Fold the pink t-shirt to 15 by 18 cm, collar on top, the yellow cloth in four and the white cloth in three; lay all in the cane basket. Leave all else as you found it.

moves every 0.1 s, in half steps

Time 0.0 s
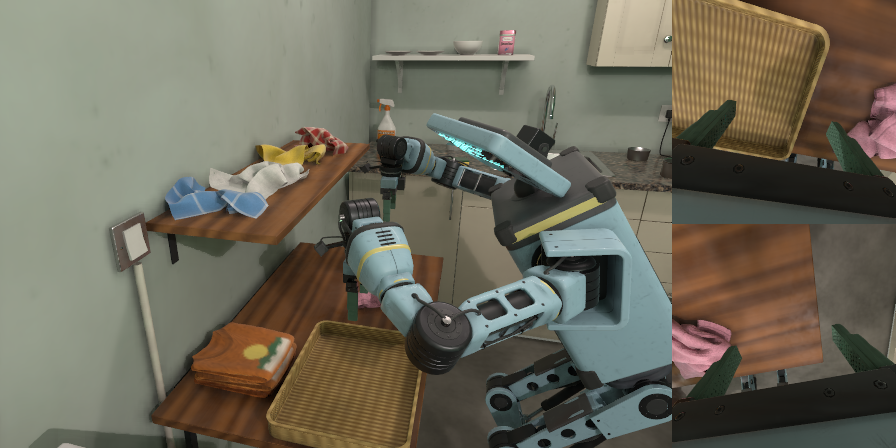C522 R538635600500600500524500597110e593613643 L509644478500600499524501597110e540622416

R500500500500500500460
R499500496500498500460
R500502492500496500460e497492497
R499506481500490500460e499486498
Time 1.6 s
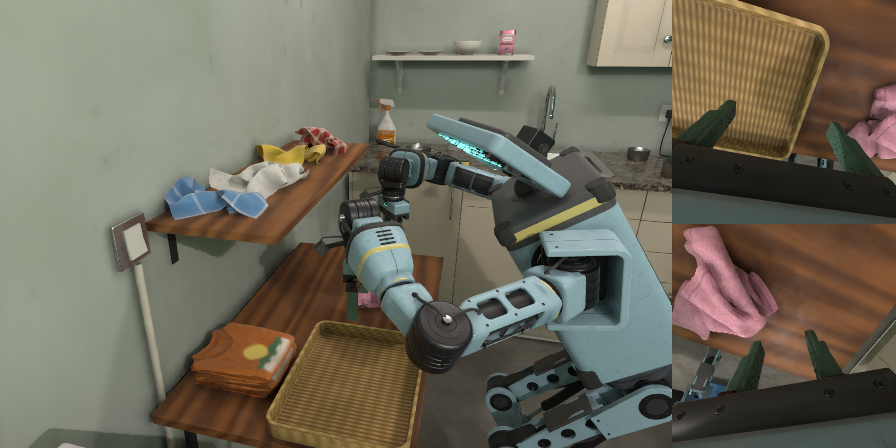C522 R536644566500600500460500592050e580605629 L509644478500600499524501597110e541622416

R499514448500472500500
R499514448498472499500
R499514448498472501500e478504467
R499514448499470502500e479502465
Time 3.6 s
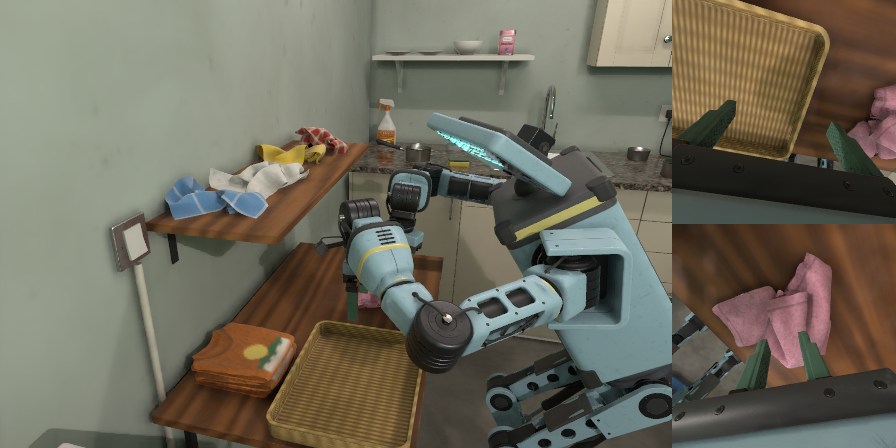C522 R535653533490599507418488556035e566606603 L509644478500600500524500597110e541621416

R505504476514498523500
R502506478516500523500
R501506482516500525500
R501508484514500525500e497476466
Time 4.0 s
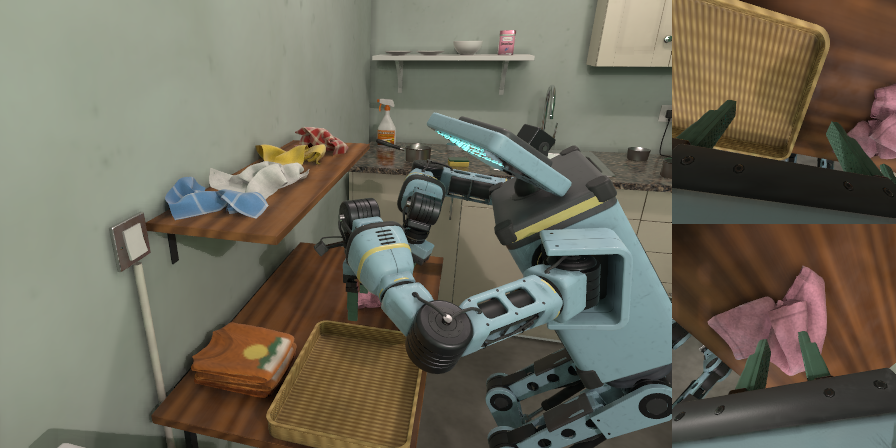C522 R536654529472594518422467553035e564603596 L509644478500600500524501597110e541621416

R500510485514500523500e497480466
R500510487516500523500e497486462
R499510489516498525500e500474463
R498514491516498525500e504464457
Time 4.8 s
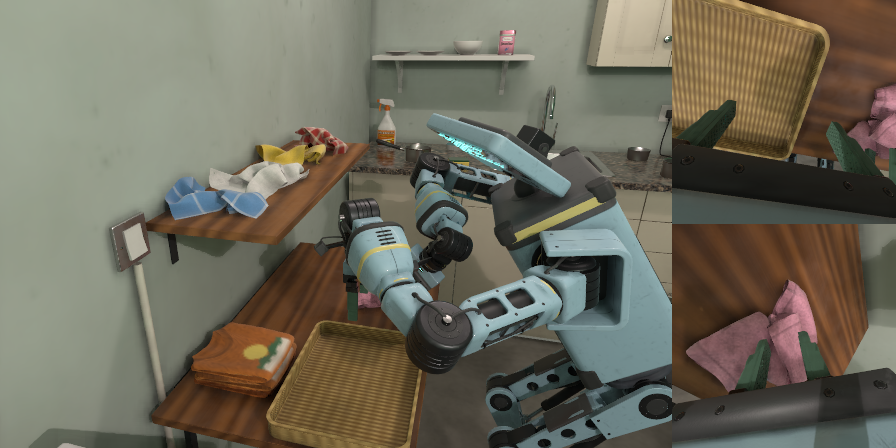C522 R534660526442572538440431540035e564595579 L509644478500600499524501597110e541621416

R496532501511500518500e494528471
R498528501509500513500e493534481
R498518501506500508500e495528490
R498508501e497518497
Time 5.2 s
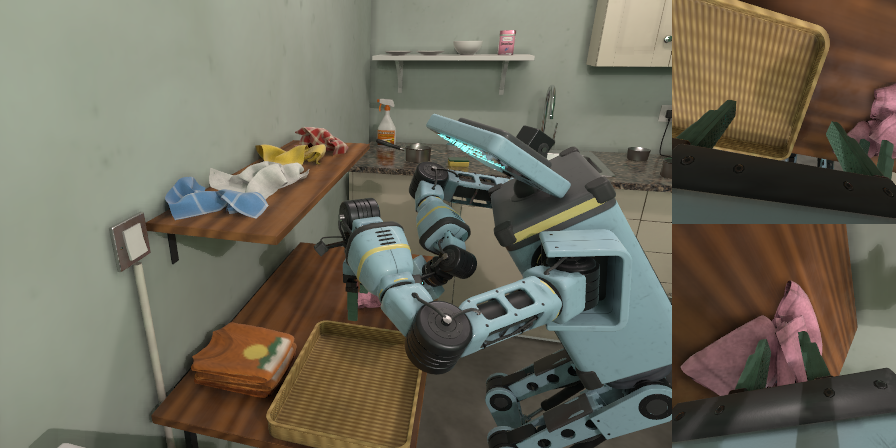C522 R534665526436564542446424535035e563600574 L509644478500600500524501597110e541622416

hold
hold
hold
R499500498
R495500494e496514499
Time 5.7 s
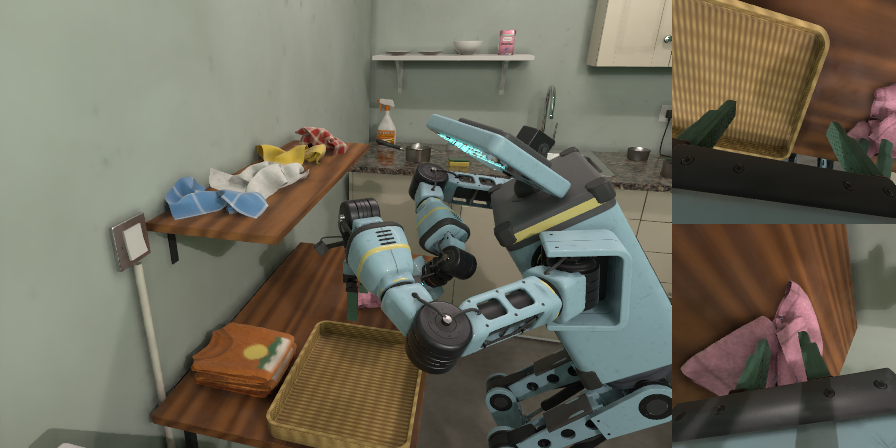C522 R533665526436564542446424535035e563601574 L509644478500600500524500597110e540622416

R493500490e497524497
R490500491e497520497
R487498494e501502498
R483496501e501488496
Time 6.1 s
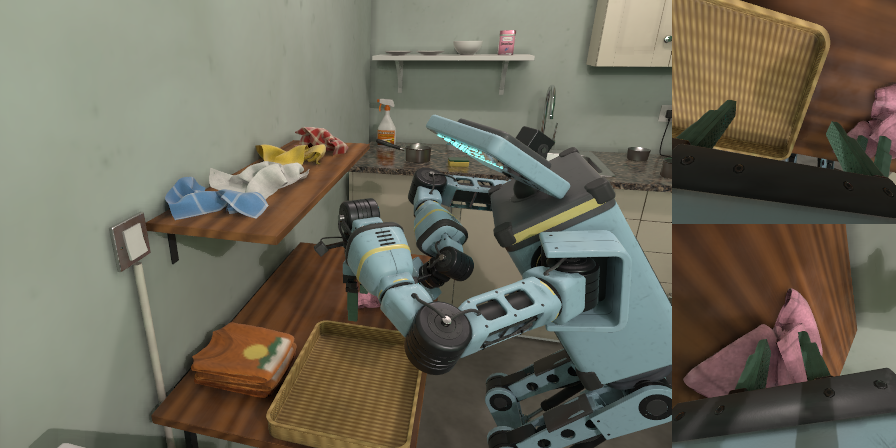C522 R531665524436564542446424535035e562605574 L509644478500600500524500597110e540622416

R482494505499500502500
R485496508
R486488511
R490488512
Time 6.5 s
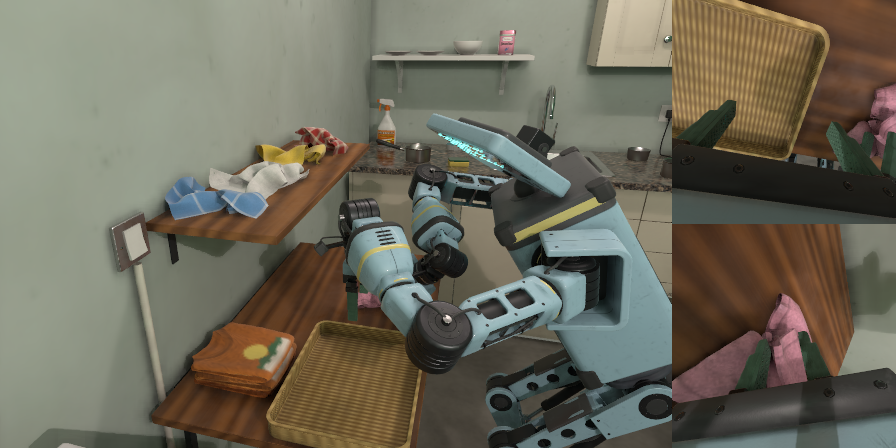C522 R528663526436564542446423535035e563602576 L509644478500600500524500597110e541622416

R494492513
R496496513
R497498512
R498500508
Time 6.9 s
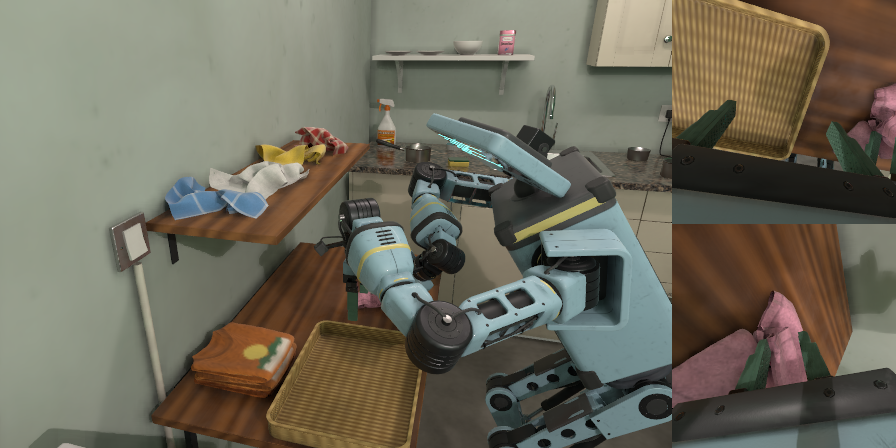C522 R527663529436564542446423535035e563601579 L509644478500600500524500597110e541621416

hold
hold
hold
R500500500499500498500
R499500502496500493500
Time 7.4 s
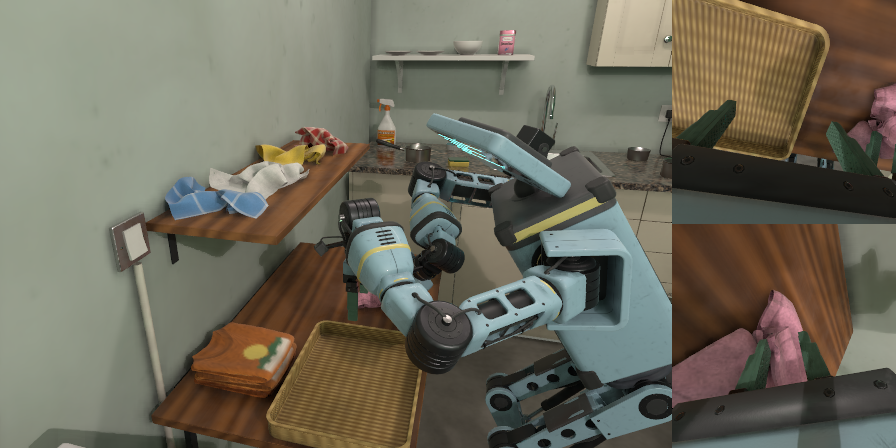C522 R527663529437565541445424536035e563601579 L509644478500600500524500597110e541621416

R498502501491500487500
R498504501489500482500
R498506501486500477500
R498504501484500475500
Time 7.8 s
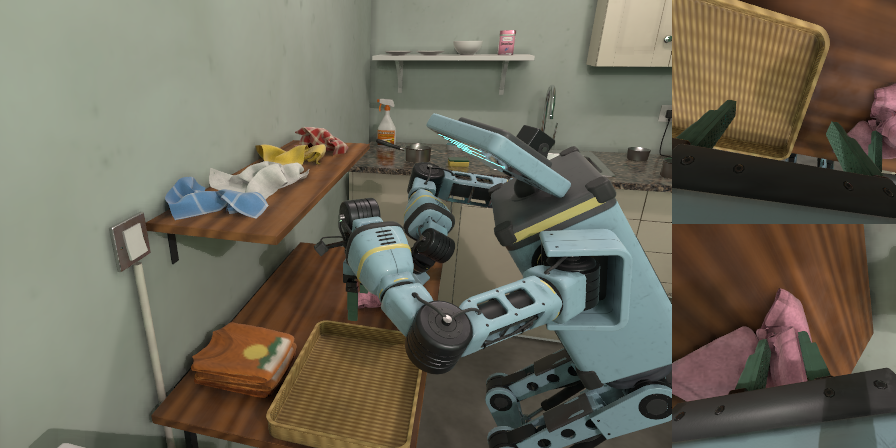C522 R526663530447578534435437543035e563603584 L509644478500600500524500597110e541621416

R497504503484500475500e502504530
R498506501483500472500
R498506501483500472500
R499506502483500474500
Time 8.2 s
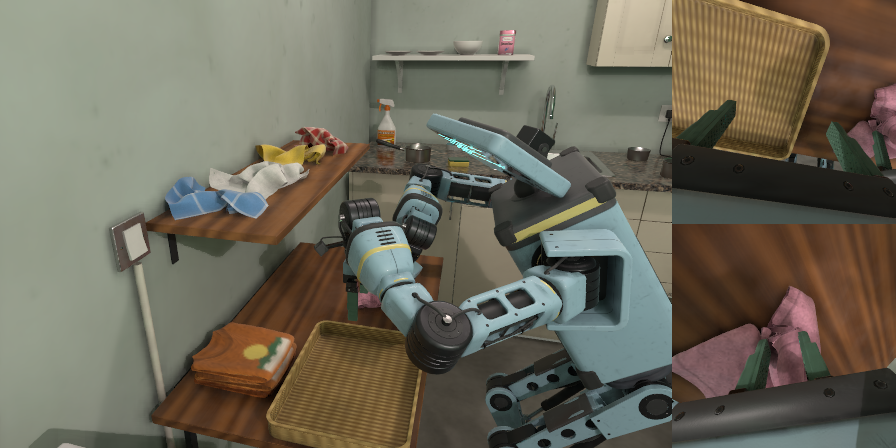C522 R526665530464590524424457550035e563605591 L509644478500600500524500597110e541622416

R499504502483500474500
R499506502483500474500
R500506500483500474500
R500506500484500475500
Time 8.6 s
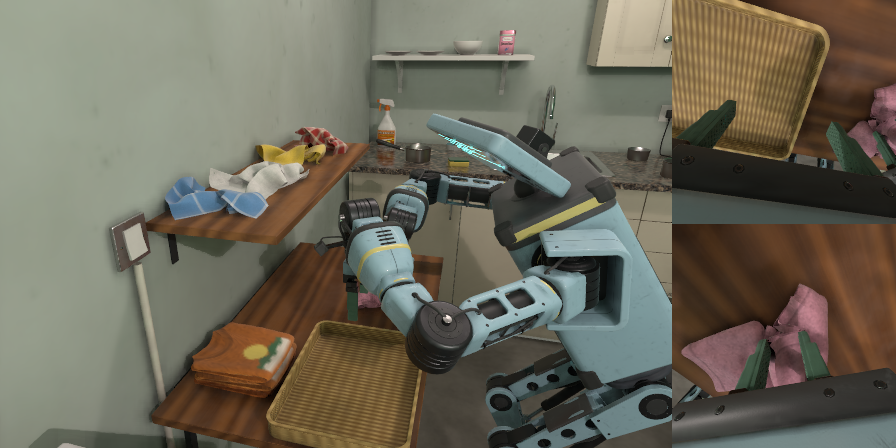C522 R526666531483598511418480554035e564610596 L509644478500600500524500597110e541622416

R500506500486500475500
R500504500487500480500
R499502502489500486500
R499502502494500492500
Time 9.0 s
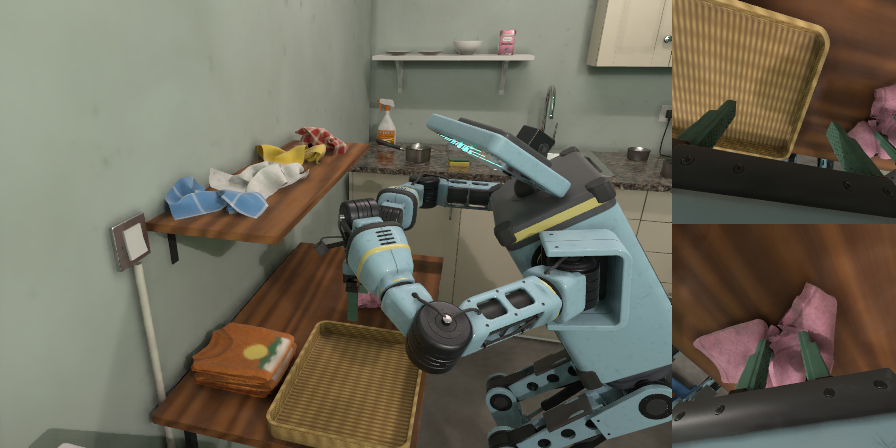C522 R526667531496600502417495555035e564614597 L509644478500600500524500597110e541622416

hold
hold
hold
R500506500
R500510500500500500490
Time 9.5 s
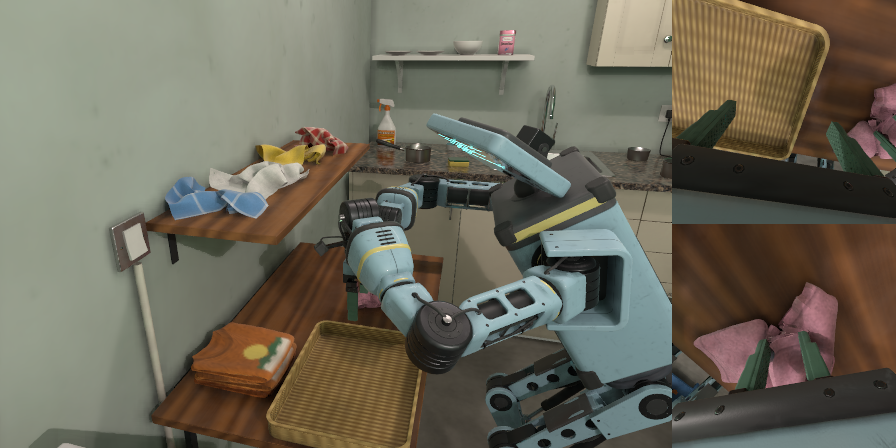C522 R526667531497600502417496555035e564615597 L509644478500600500524500597110e541622416

R501508498501500498490
R502502499500500500490
R502500499
R502500499500500500500
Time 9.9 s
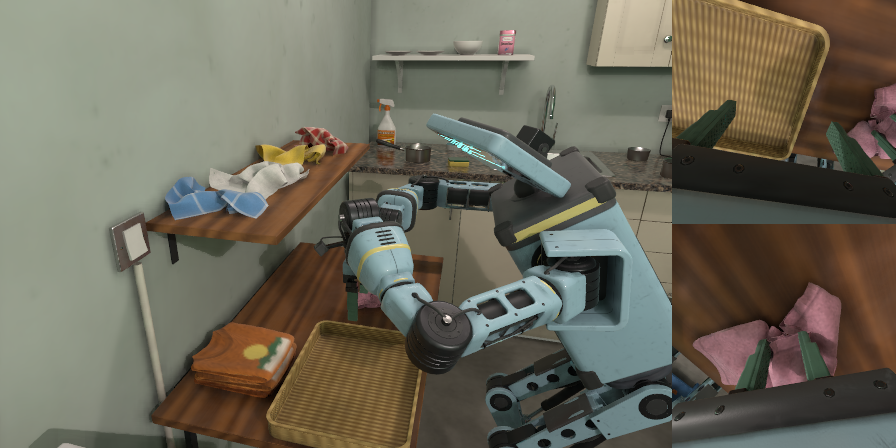C522 R526668530497600502417496555035e564615597 L509644478500600500524500597110e541622416

R503500497
R505500497500500500490
R505500497500500500490
R502500499500500500493
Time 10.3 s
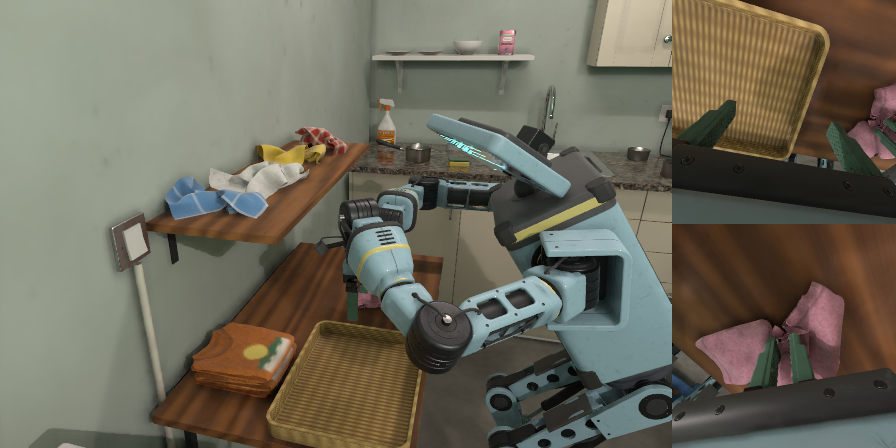C522 R527668530497600502417496555015e564615597 L509644478500600500524500597110e541622416

R502500499500500500493e501492502
R502500499
R502500499
hold
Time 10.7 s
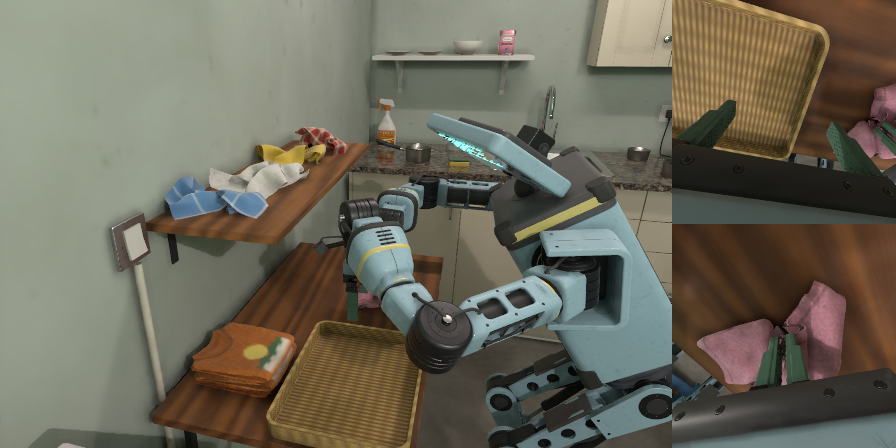C522 R527668530497600502417496555007e564614597 L509644478500600500524500597110e541621416

hold
hold
R500494500
R500488500
R502478501496498501500
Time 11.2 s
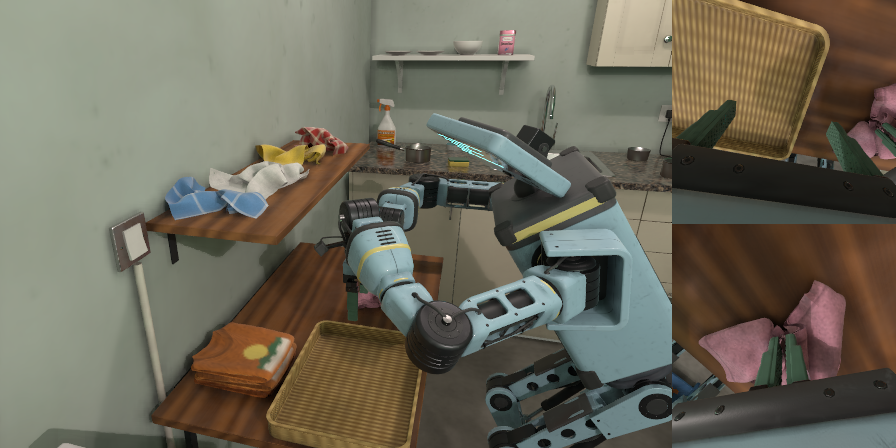C522 R528667529497600502417496555007e564614597 L509644478500600500524500597110e541621416

R504470501491496502500
R507462506486496504500
R510458509484496506500
R511460514484496506500
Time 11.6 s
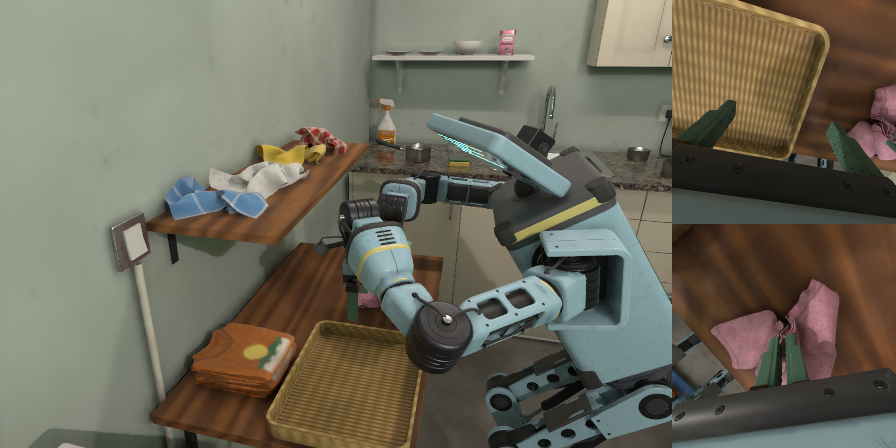C522 R529659530494600493415499553007e566612604 L509644478500600500524500597110e541621416

R510466515486496506500
R511470518486498506500
R515472521484498506500
R516474525483498508500
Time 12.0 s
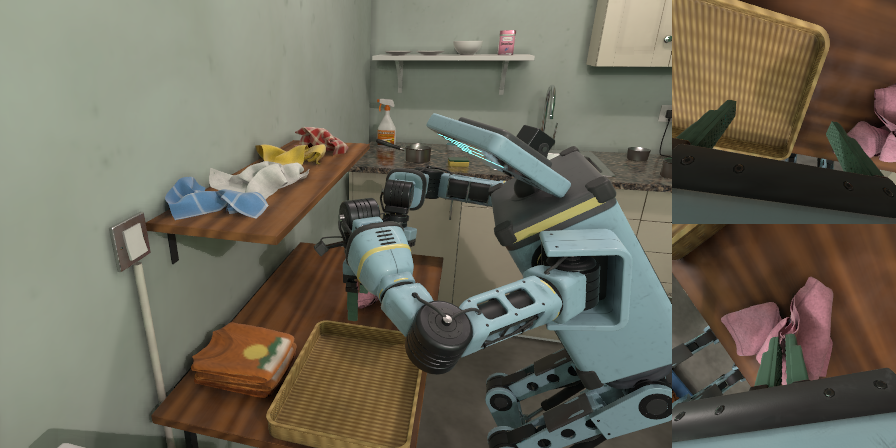C522 R532652534489598481414500551007e570612613 L509644478500600500524500597110e541621416

R516474530485498508500e529498556
R518476532485498508500
R517480534485498508500
R517486536486498506500
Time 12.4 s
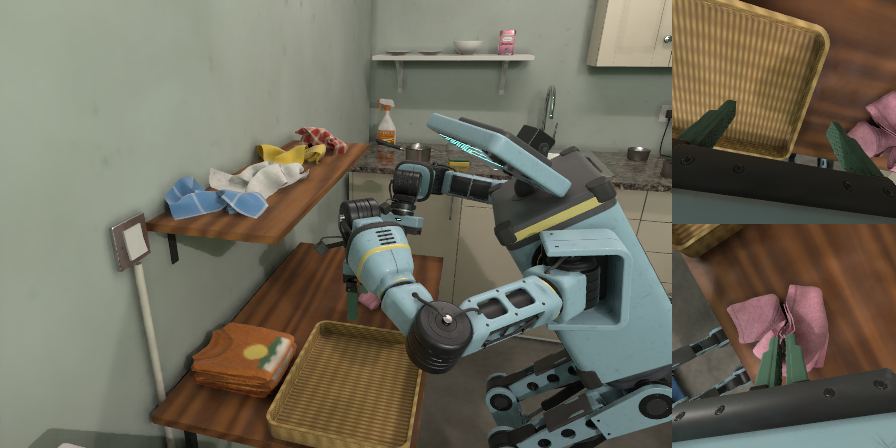C522 R536647541483594470413500550007e577613626 L509644478500600500524500597110e541621416

R515490534488498507495
R512494524493498504500
R507496512495498503500
R503498505
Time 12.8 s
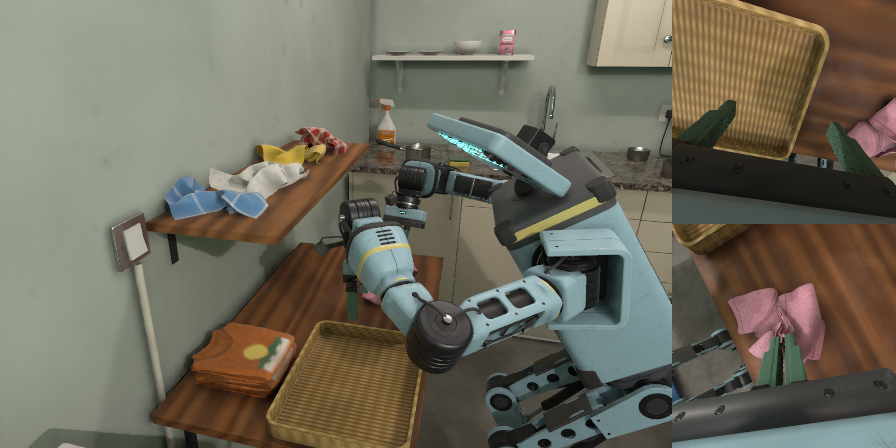C522 R538645546480591463413500548005e583615633 L509644478500600500524500597110e541621416

R501500502
hold
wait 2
L502500507502500499460
L506502516507502498460
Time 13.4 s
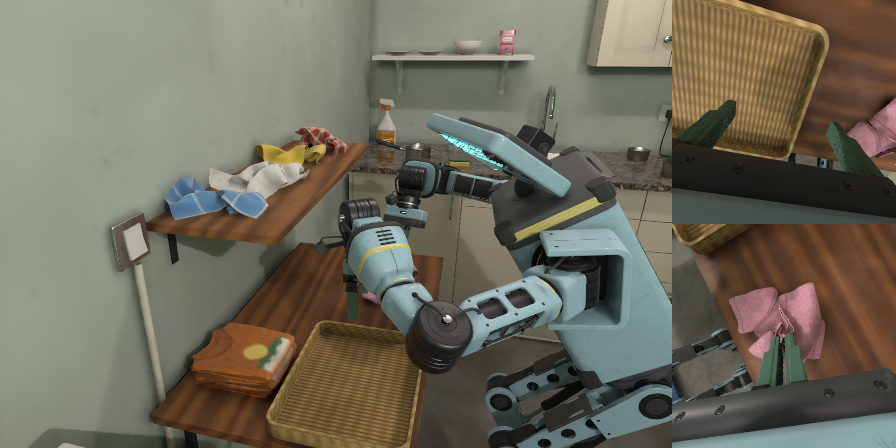C522 R538645547480591463412500548005e583615634 L509644479500600500524500597108e541621416

L510504530512504495460e501494498
L515506542518506495460e501486496
L520510552523506494461e501492498
L523516559525506493500e499508502
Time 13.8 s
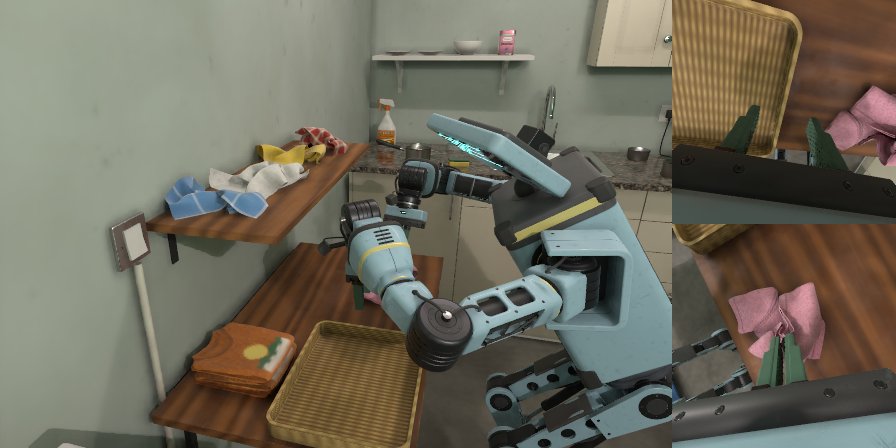C522 R538645547480591463412500548005e583615634 L513646487504599512527487595050e541620416

L522518561526508491500
L520520560528508491500
L519524562528508491500
L520524560526508491500
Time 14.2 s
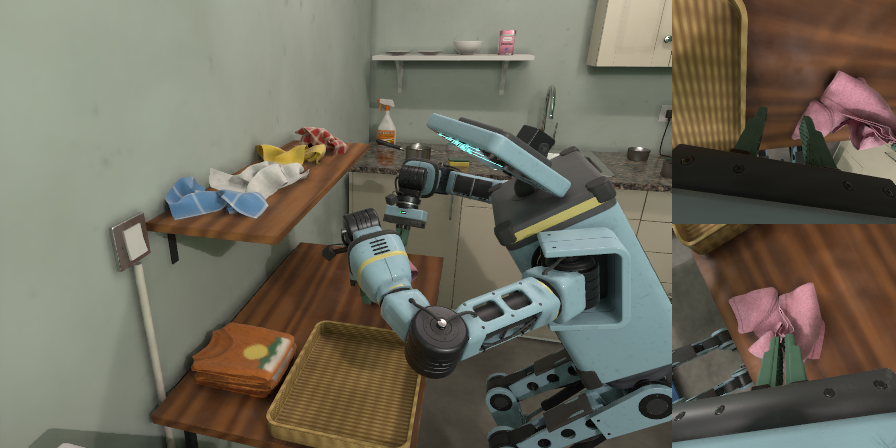C522 R538645547480591463412500548005e583615634 L517650501512594531531467589040e540626418

L518526559526508491500
L518528559528506491500
L517530557525504493500
L515530556521504494500
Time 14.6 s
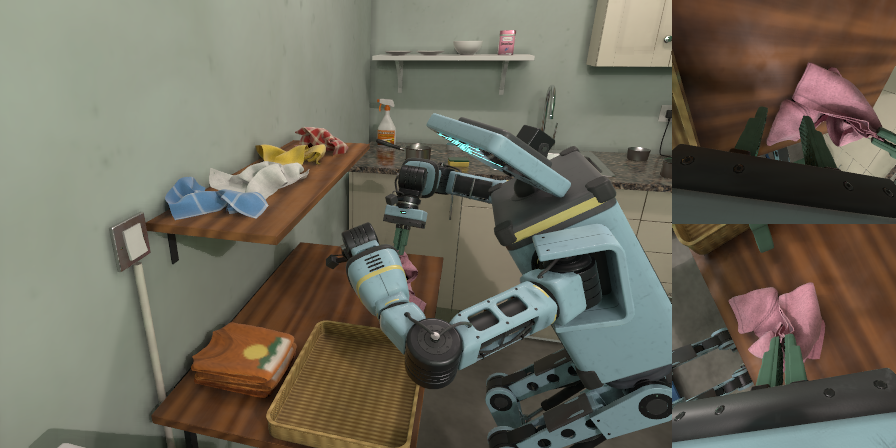C522 R538645547480591463412500548005e583615634 L521657514520586547533448579040e540634421

L513538556516502494500
L513544554514500496500
L513542548512500495500
L511538541510500495500
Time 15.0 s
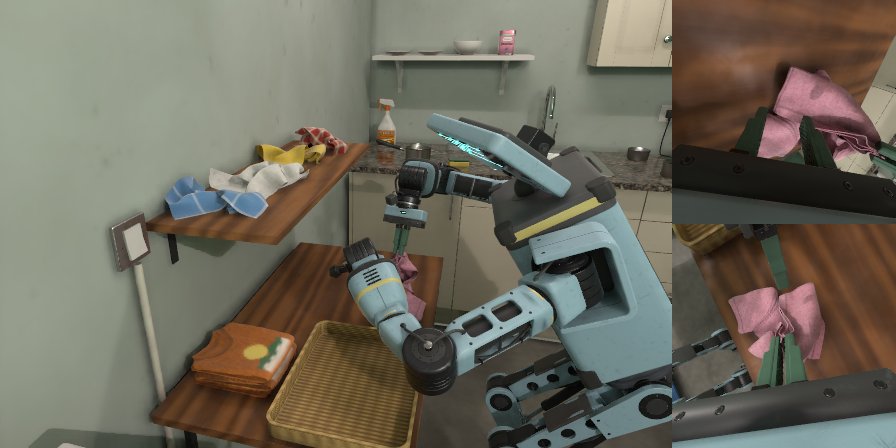C522 R538645547480591463412500548005e583615634 L524665525524579556531439573040e540643426

L506528529507500498500
L506518516504500499500
L502508507
hold
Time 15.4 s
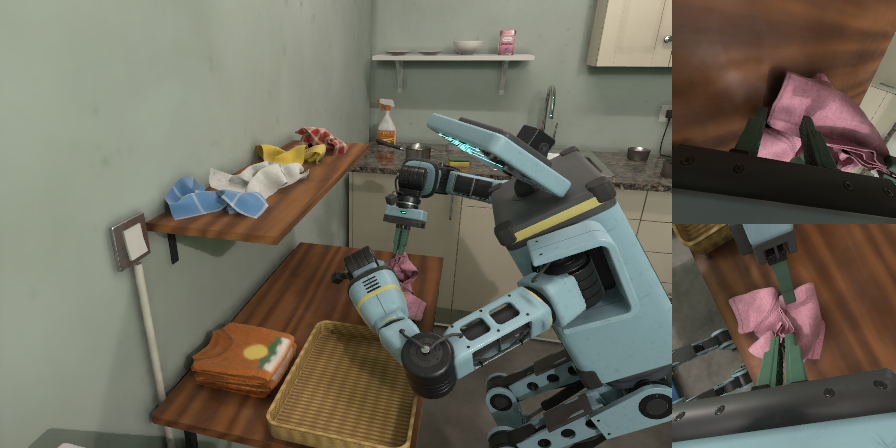C522 R538645547480591463412500548005e583615634 L526670530526577559530436570040e541646429

hold
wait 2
L500504500
L500508500
L502508501
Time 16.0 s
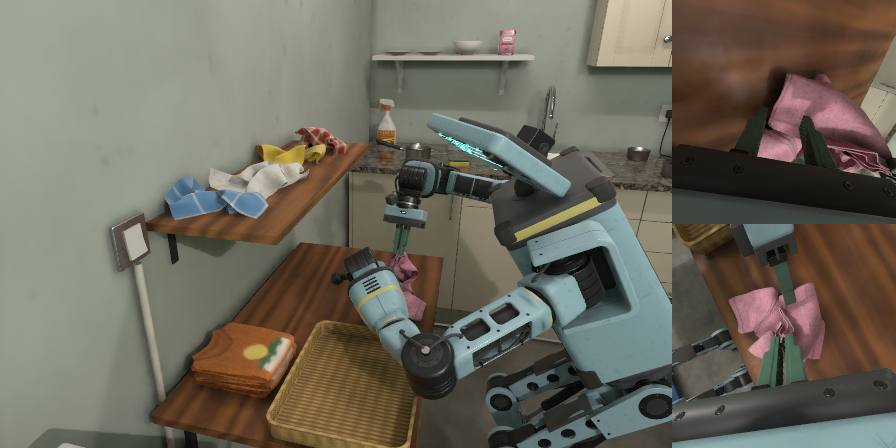C522 R538645547480591463412500548005e583615634 L525671530525577559530436571040e541647428

L502508501
L500508500
L500500500
hold
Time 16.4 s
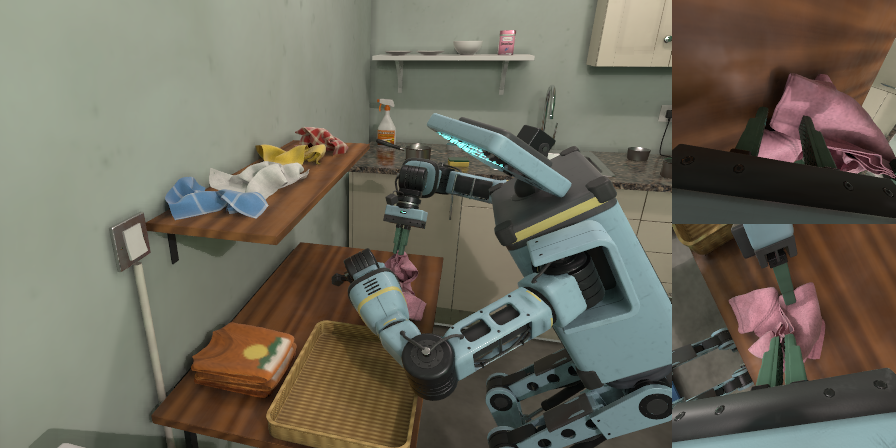C522 R538645547480591463412500548005e583615634 L526671530525577559530436570039e541647428

hold
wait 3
L499500502498500501500
L499502502493500504500
L501504504486500506500
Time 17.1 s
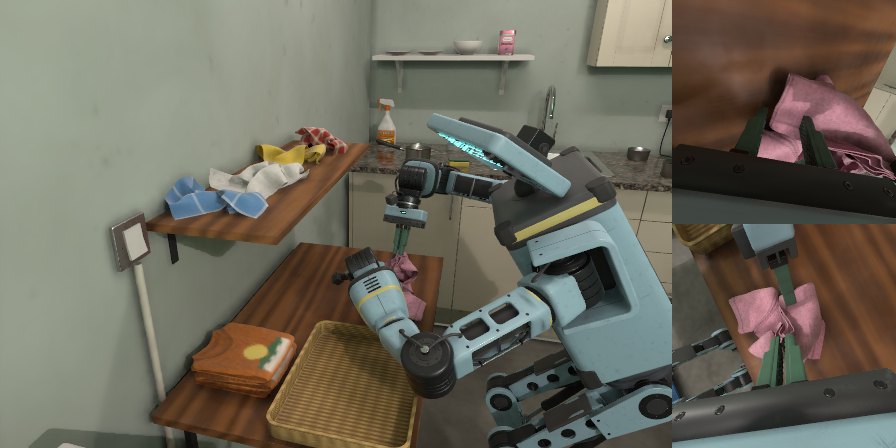C522 R538645547480591463412500548005e583615634 L526671530524579557531438572040e541646429

L502506507479498508496
L502506507474498509500
L503506505474500511500
L501506502474500511500
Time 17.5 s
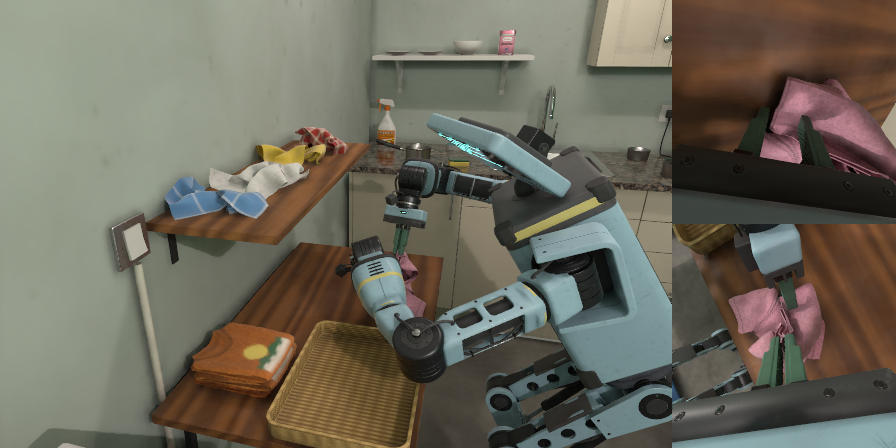C522 R538645547480591463412500548005e583615634 L526673531518589542535454582036e537642436

L501506502476500510500
L501506502483500508500
L499504502488500505500
hold
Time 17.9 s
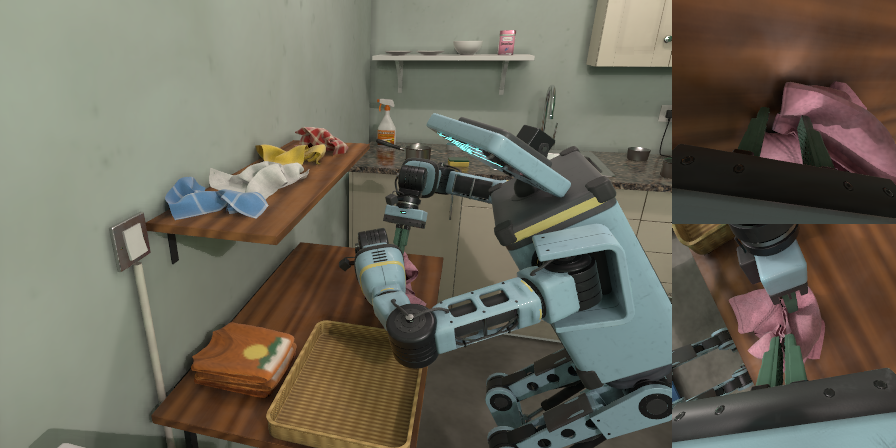C522 R538645547480591463412500548005e583615634 L526674531512595530537468587036e535638442

hold
hold
L501502498500500500493
L502504501500500500486
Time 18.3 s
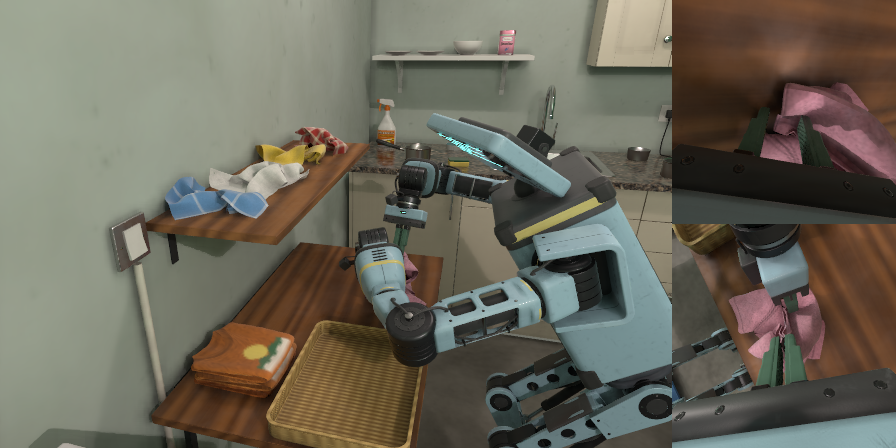C522 R538645547480591463412500548005e583615634 L526674531512595529537469587028e535638442

L502504501
L500502500500500500492
L500502500
L500504500500500500493
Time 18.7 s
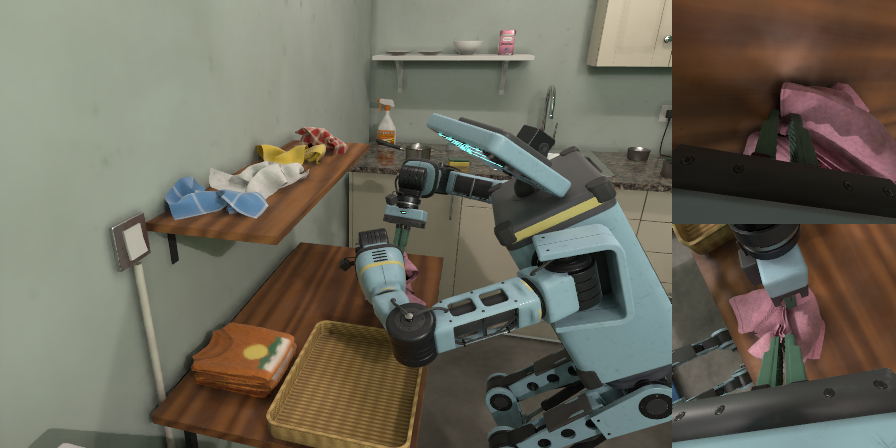C522 R538645547480591463412500548005e583615634 L526674531512595529537469587007e535639442

L500504500500500500493
L500504500500500500495
hold
hold
L499504498
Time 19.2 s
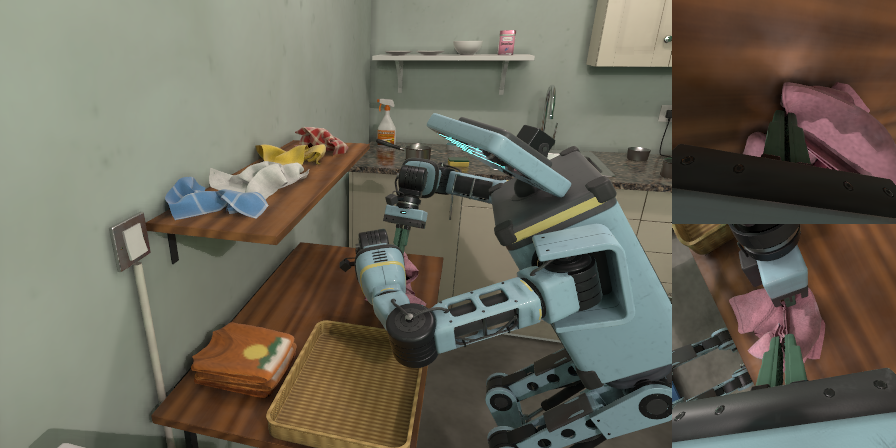C522 R538645547480591463412500548005e583615634 L526675532512595529537468587002e535639442

hold
hold
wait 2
R500498500 L499498496500502500500
R499496502498500501500 L498490491502502499500
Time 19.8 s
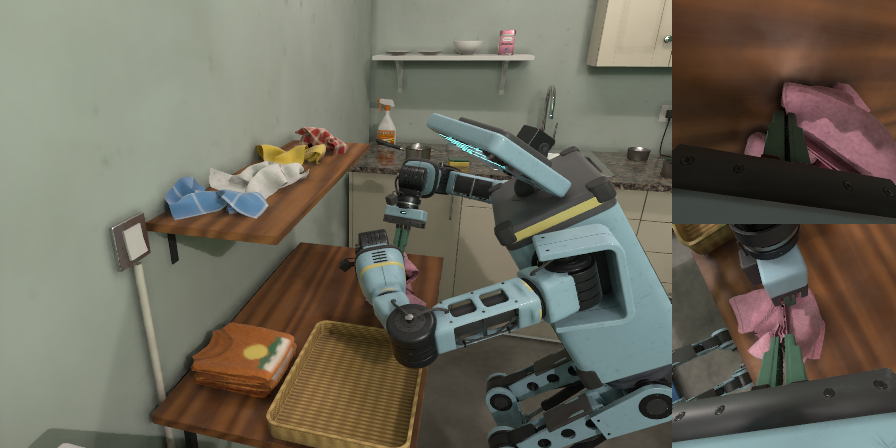C522 R538645547480591463412500548005e583615634 L526675531512595530537468587002e535639441

R499490502 L499478483507502496500
R501488502495500503500 L500464477512504493500
R501484504493500504500 L501454475515504492500
R502482507493500504500 L501448475517504492500
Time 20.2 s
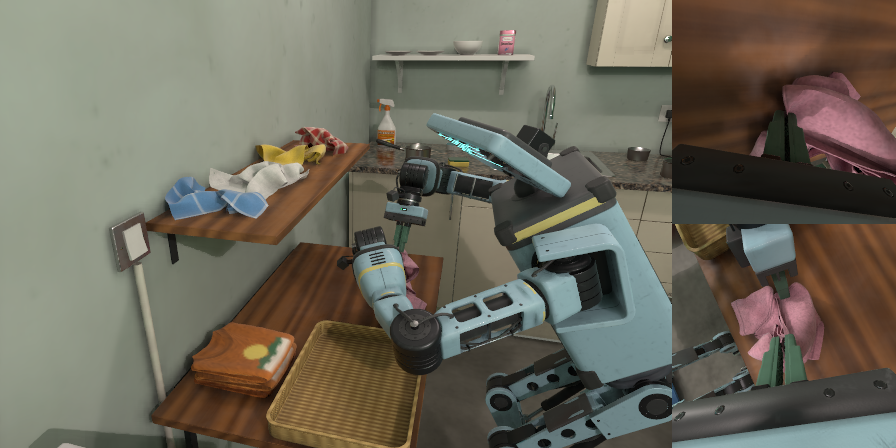C522 R538643547478589460413500549005e585616635 L526667527517591537538459583002e536638435

R502480507493500504500 L505444476517506492500e507484462
R502480507493500504500 L506442479517506492500
R502480509490500505500 L505440483515504492500
R502478509488500507500 L507442483513504491500
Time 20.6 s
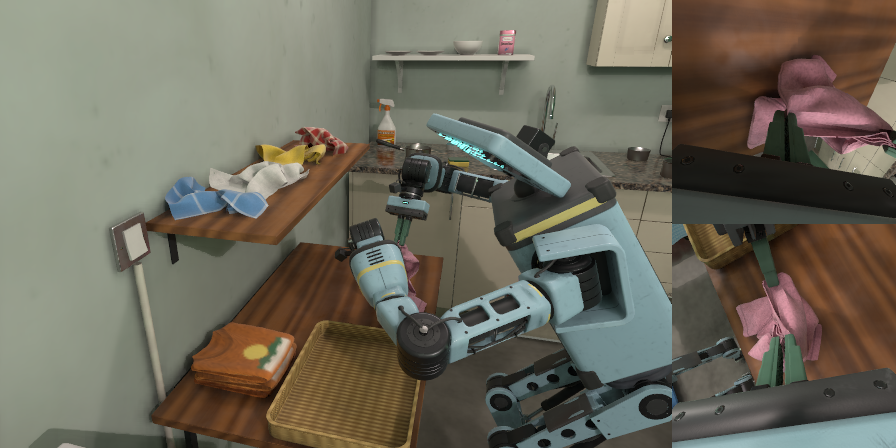C522 R539638549474585454413500549005e588616638 L527655522524585547538447576002e537635428

R503478511486500506500 L508440486512504493500
R505478510486500506500 L510438488514504494500
R505476510488500507500 L512438489514504494500
R505472510488500507500 L511438491512504493500
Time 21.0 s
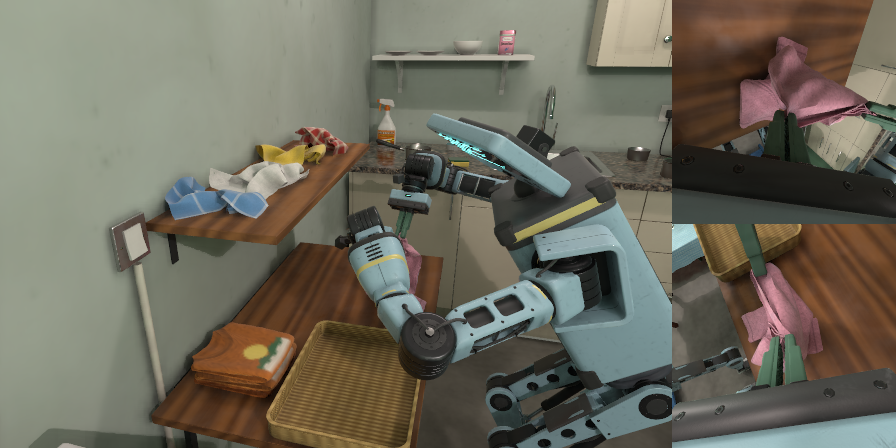C522 R540633551470578446413500549005e593618643 L529641519529579555537438569002e538633425

R505472510488500507500 L510438495510504493500
R504468509490500505500 L511438499510504493500
R504464507491500504500 L511438499510504495500
R507460506493502504500e514484510 L509438498508504494500
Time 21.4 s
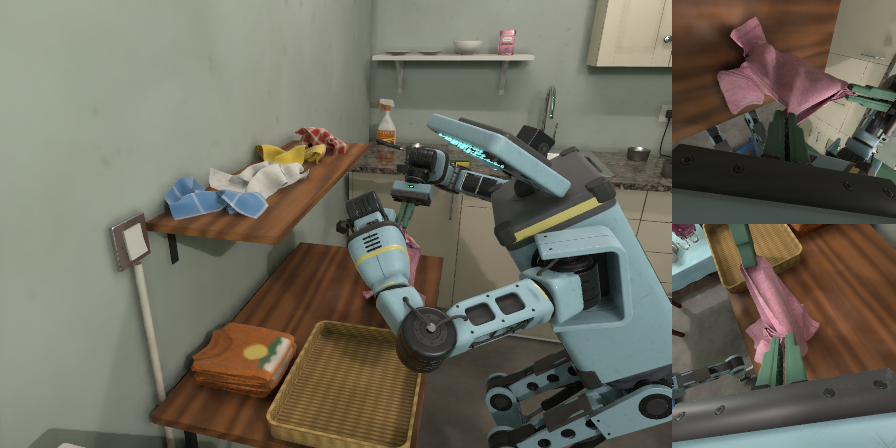C522 R541626553466572440413500549005e596618646 L532628518534573560536431563002e537629426

R508456507493502504500 L511440499508504494500
R508452509493502504500 L510440501507504496500e494472507
R508450507493502504500 L508438500507504496500
R509446505492502506500 L510436503507504496500
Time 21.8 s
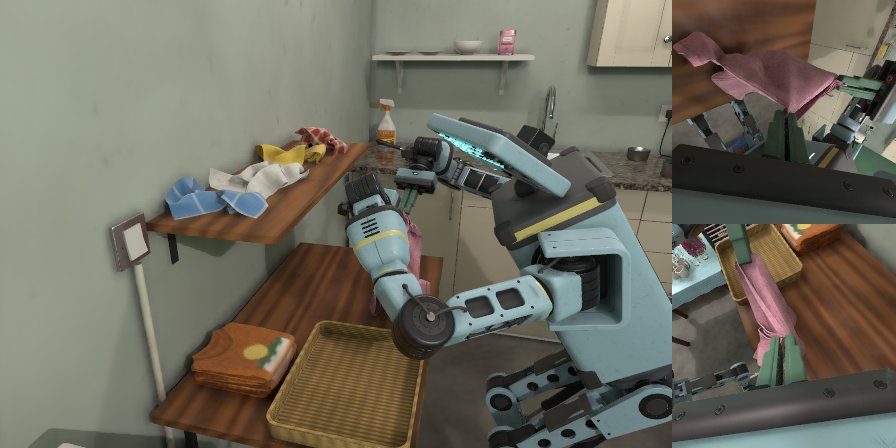C522 R542615554463567436414500551005e599614647 L534614519539568562535426558002e536624427

R509442505493502504500 L510438503508504494500
R509436505493502504500 L510438503508504494500
R512434503493502504500 L508436502507504496500
R512434503493502504500e504468499 L509438505507504496500
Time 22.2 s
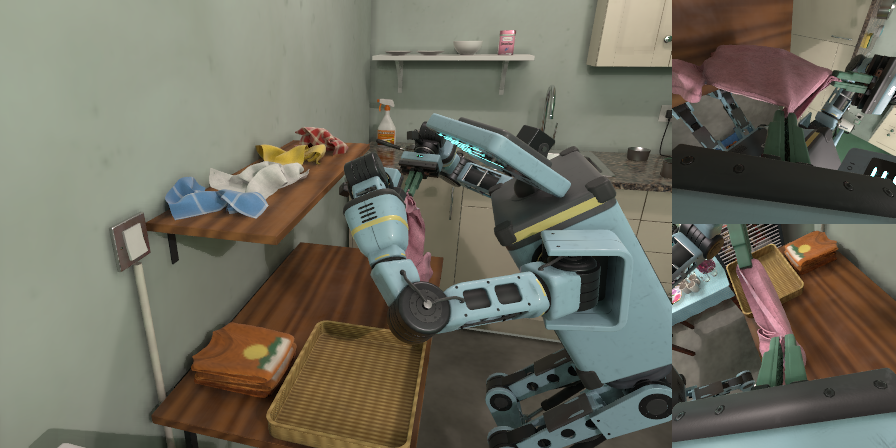C522 R545602555459562433415500552005e600610647 L536600519543563565534422553002e534618431

R510436503494502505500 L508444507507502496500
R508444502494502505500 L507452506507502496500
R506460500 L505466504
R504476499498500501500 L503478503502502499500
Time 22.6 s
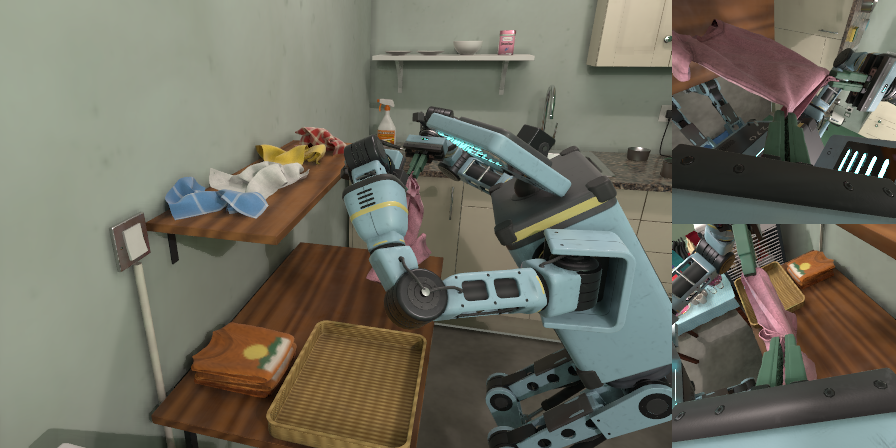C522 R546590555457558431415500553005e600604647 L537590521546558567532419548002e533614435

R502490501
hold
hold
R500500500
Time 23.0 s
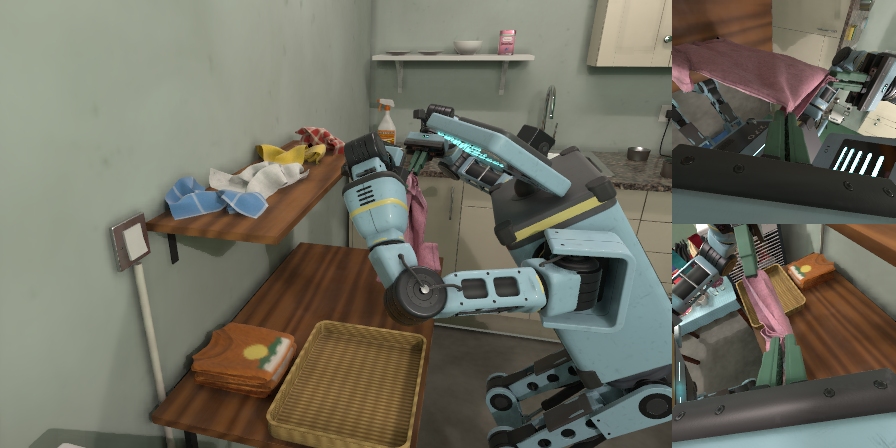C522 R547588555456557431415500553005e600604647 L538589521546558567533418548002e533613435

hold
hold
hold
hold
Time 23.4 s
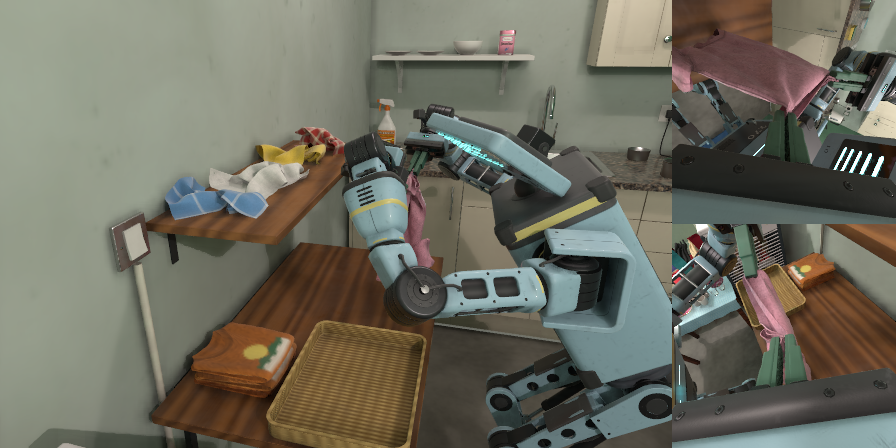C522 R547588555456557431415500553005e600604647 L538589521546558567533418548002e533613435

hold
hold
hold
hold
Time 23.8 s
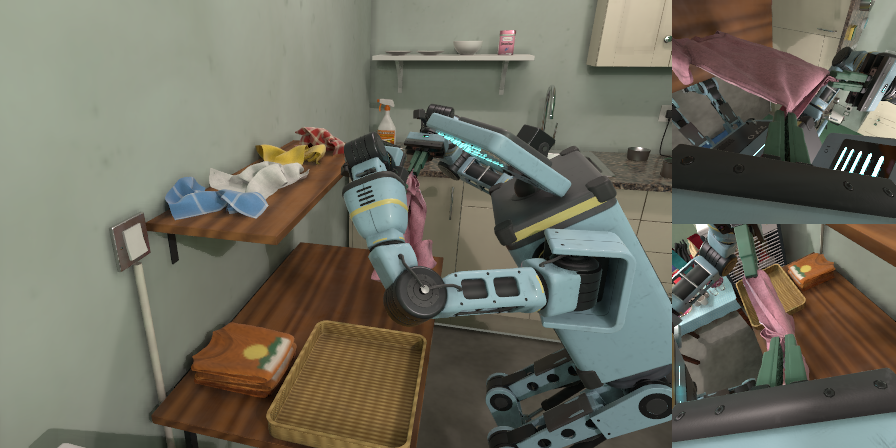C522 R547588555456557431415500553005e600604647 L538589521546558567533418548002e533613435

hold
hold
hold
hold
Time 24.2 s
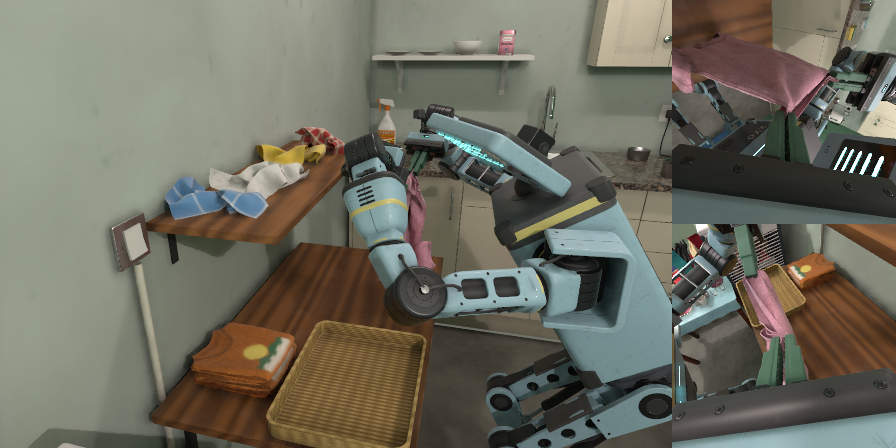C522 R547588555456557431415500553005e600604647 L538589521546558567533418548002e533613435

hold
hold
hold
hold
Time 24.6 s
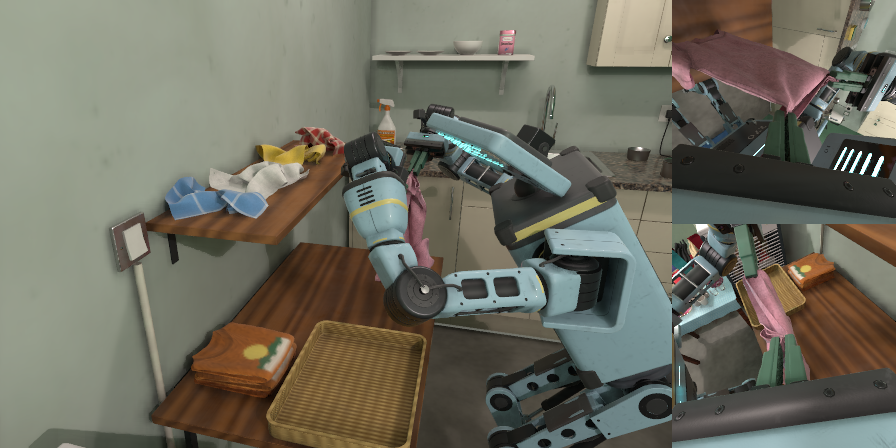C522 R547588555456557431415500553005e600604647 L538589521546558567533418548002e533613435

hold
hold
hold
hold
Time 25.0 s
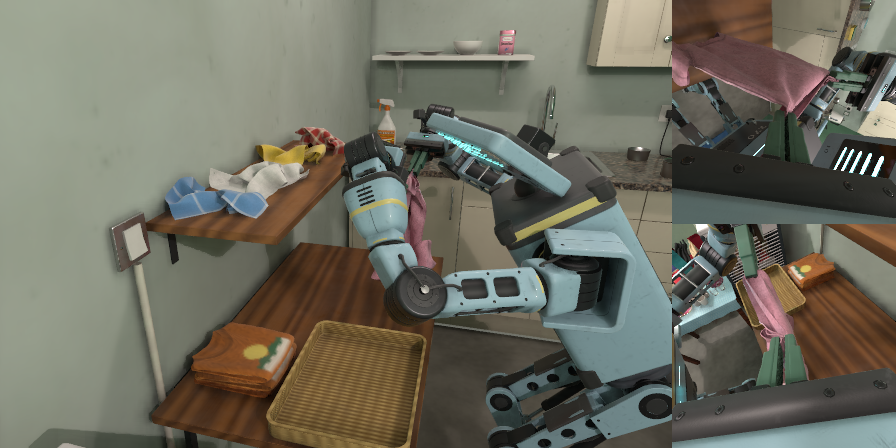C522 R547588555456557431415500553005e600604647 L538589521546558567533418548002e533613435

hold
hold
hold
hold
